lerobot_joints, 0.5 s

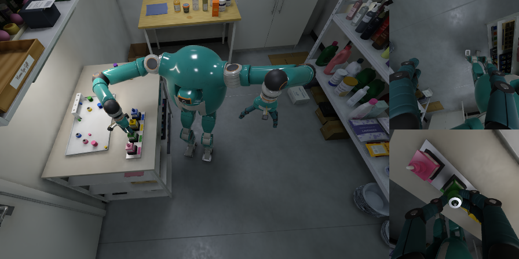R joints 60 76 -35 117 90 -101 167, 409 -298 963, 0 1 -100, -41 -91 0, 20, tips 0 -19 145, 12 17 146, -12 18 146. L joints 108 108 -58 113 -57 114 -51, 308 388 1193, 0 0 -100, 0 -100 0, 126, tips 0 75 145, 12 -74 147, -12 -74 147. Torso joints 465. Base. Camera 818 278 1874, -49 -19 -85, -28 96 -5
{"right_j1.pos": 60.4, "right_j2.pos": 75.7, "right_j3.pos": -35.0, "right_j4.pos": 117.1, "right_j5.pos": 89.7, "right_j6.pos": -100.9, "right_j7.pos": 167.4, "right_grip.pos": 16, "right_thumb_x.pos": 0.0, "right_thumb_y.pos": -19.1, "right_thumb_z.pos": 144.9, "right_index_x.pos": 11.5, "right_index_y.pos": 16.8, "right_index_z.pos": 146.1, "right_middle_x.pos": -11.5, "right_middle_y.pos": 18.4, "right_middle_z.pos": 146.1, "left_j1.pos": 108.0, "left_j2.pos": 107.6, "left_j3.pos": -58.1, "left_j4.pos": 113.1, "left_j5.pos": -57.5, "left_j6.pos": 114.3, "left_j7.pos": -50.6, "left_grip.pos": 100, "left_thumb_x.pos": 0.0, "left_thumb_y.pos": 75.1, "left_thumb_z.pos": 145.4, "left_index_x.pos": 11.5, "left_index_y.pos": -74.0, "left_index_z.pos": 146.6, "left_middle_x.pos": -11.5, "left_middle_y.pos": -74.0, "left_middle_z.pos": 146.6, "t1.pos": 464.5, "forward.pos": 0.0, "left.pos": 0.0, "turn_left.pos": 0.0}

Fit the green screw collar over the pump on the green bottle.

{"right_j1.pos": 60.2, "right_j2.pos": 75.7, "right_j3.pos": -34.7, "right_j4.pos": 117.0, "right_j5.pos": 89.9, "right_j6.pos": -100.8, "right_j7.pos": 129.4, "right_grip.pos": 27, "right_thumb_x.pos": 0.0, "right_thumb_y.pos": -27.0, "right_thumb_z.pos": 145.2, "right_index_x.pos": 11.5, "right_index_y.pos": 25.1, "right_index_z.pos": 146.3, "right_middle_x.pos": -11.5, "right_middle_y.pos": 26.0, "right_middle_z.pos": 146.4, "left_j1.pos": 108.1, "left_j2.pos": 107.7, "left_j3.pos": -58.1, "left_j4.pos": 113.1, "left_j5.pos": -57.5, "left_j6.pos": 114.3, "left_j7.pos": -50.6, "left_grip.pos": 100, "left_thumb_x.pos": 0.0, "left_thumb_y.pos": 75.1, "left_thumb_z.pos": 145.4, "left_index_x.pos": 11.5, "left_index_y.pos": -74.0, "left_index_z.pos": 146.6, "left_middle_x.pos": -11.5, "left_middle_y.pos": -74.0, "left_middle_z.pos": 146.6, "t1.pos": 464.5, "forward.pos": -0.1, "left.pos": 0.0, "turn_left.pos": 0.0}
